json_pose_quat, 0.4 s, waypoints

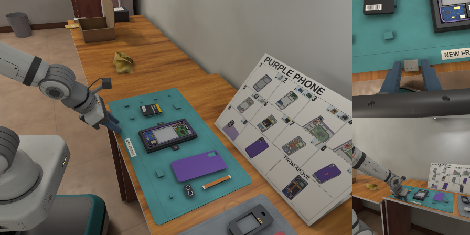R 400 83 18, 51 18 -84, 34 -94 0, 31. Base. Camera 529 -441 513, 9 75 -66, 100 -7 6
{"arm": {"position": [0.400, 0.083, 0.018], "rotation": [0.047, -0.944, -0.166, -0.280], "gripper": 0.031}, "base": [0.000, 0.000, 0.000]}

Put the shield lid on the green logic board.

{"arm": {"position": [0.400, 0.083, 0.014], "rotation": [0.047, -0.945, -0.166, -0.278]}}
